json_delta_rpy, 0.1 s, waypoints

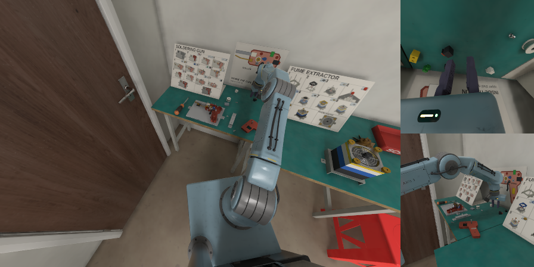R 716 -306 64, 14 4 -99, -2 100 3, 24. Head -9 55. Camera 11 174 687, 57 -8 -82, -15 -99 0

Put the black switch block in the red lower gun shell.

{"arm": {"position": {"x": 6.3, "y": -31.9, "z": -11.0}, "rotation": {"roll": -1.9, "pitch": -1.8, "yaw": 14.4}}, "head": {"pan": -0.7, "tilt": 0.0}}
